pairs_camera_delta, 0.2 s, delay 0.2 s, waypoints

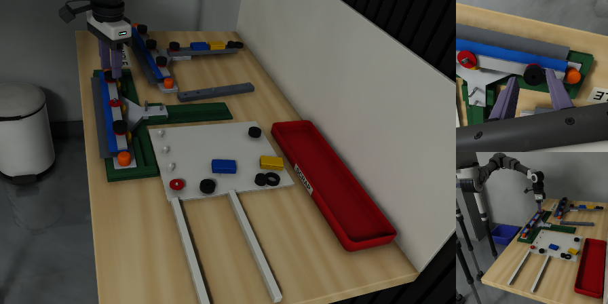R -271 -195 907, -14 77 63, -67 -54 51, 39. Base. Camera 536, 15 -76 -64

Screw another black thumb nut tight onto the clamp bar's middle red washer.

position x=+90 y=+16 z=-20 rotation rx=+5.4 ry=-29.7 rz=-24.3 grip=+3 | base forward=+0 left=+0 turn_left=+0.0
